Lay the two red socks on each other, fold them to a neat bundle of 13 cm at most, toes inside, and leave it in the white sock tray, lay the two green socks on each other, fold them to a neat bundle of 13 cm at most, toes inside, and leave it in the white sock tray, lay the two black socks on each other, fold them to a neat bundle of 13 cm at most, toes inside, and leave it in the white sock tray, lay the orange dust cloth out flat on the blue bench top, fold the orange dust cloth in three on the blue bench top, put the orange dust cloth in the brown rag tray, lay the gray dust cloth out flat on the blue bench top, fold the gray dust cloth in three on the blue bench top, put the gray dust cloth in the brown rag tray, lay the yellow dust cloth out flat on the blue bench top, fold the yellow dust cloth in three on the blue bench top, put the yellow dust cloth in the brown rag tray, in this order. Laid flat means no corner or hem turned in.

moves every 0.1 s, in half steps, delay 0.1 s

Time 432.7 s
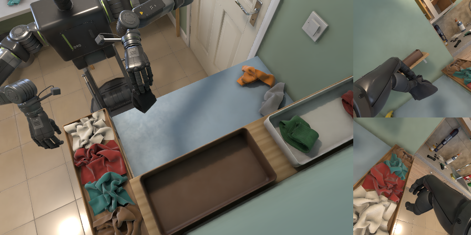C567 R376702320502600496532496405030t515524624i521569625m504569625r488570622l472572610e293683354 L463660349515580442480560578002t514463625i520446627m505446626r488453622l473451610e499653457

R500454502e501452508 L500454502e498474496
R500458502e499456508 L500456502e498474496
R500454502e501456506 L500454502e499476494
R500454502e501456506 L500454502e499476492
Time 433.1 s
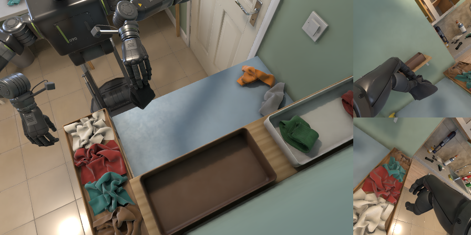C567 R376694320502600496532496405030t515524624i521569625m504569625r488570622l472572610e293673356 L463651349515580442480560578002t514463625i520446627m505446626r488453622l473451610e499647456

R500454502e501454506 L500454500e497474492
R500454502e501454506 L500454500e497474492
R500456502e502456504 L500456502e497476492
R500458502e502460504 L500460502500500500500e499478492
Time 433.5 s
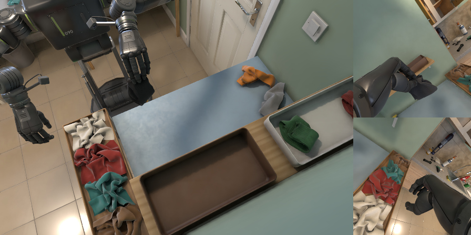C567 R376684320502600496532496405030t515524624i521569625m504569625r488570622l472572610e294662357 L463641348515580442480560578002t514463625i520446627m505446626r488453622l473451610e498641454

R500458502e502458504 L500458502e499478490
R500454502e502454504 L500454500e497476488
R500450500500500500500e502450502 L500452502e498478486
R500456502e502454502 L500456502e498484486
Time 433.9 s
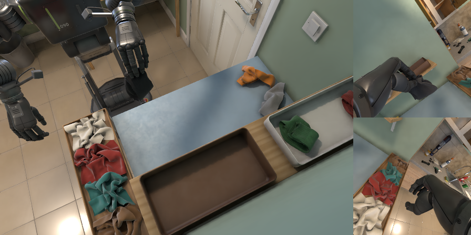C567 R376676320502600496532496405030t515524624i521569625m504569625r488570622l472572610e294656358 L463634348515580443480559578002t514463625i520446627m505446626r488453622l473451610e498638453

R500464502e500460502 L500464502500500500500e498490486
R500476502e500472502 L500476502e498502484
R500486502 L500486502e498516484
Le496516485
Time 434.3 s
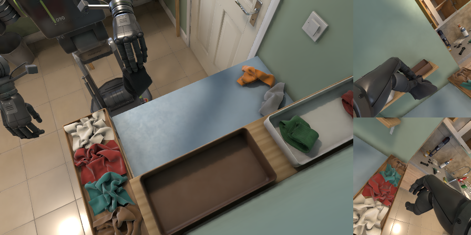C567 R377670320501600496532496405030t515524624i521569625m504569625r488570622l472572610e294647358 L463627348515581443480559578002t514463625i520446627m505446626r488453622l473451610e498637450

hold
hold
hold
hold
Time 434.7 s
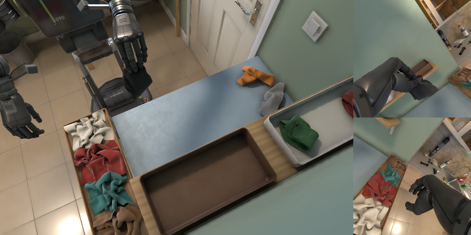C567 R377670320501600496532496405030t515524624i521569625m504569625r488570622l472572610e294648358 L463628348515581443480559578002t514463625i520446627m505446626r488453622l473451610e498638449

R500496502
B501501500
B504506500
B510515500
B516524500
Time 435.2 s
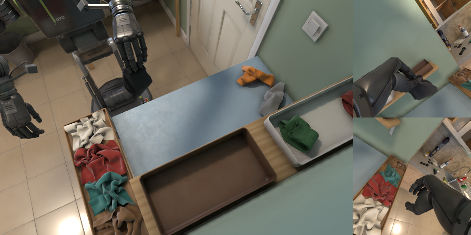C567 R377670320502600496532496405030t515524624i521569625m504569625r488570622l472572610e295648358 L463627348515581443480559578002t514463625i520446627m505446626r488453622l473451610e499638449

B522532501
B527539501
B530544501
B534549500
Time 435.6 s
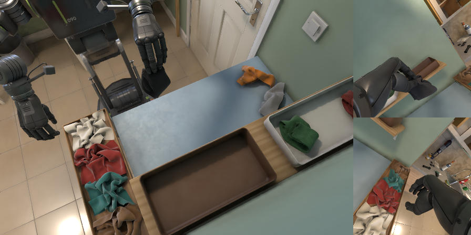C567 R397670317501600496532496405030t515524624i521569625m504569625r488570622l472572610e318647355 L484627345515581443480559578002t514463625i520446627m505446626r488453622l473451610e521638446

B536552500
B537554501
B537555501
B537555501
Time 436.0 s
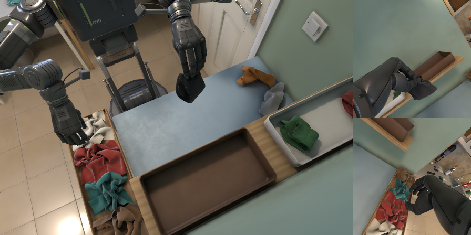C567 R421670313502600496532496405030t515524624i521569625m504569625r488570622l472572610e338648352 L507628341515581443480559578002t514463625i520446627m505446626r488453622l473451610e542638443

B536552501
B534548501
B529543500
B525537500
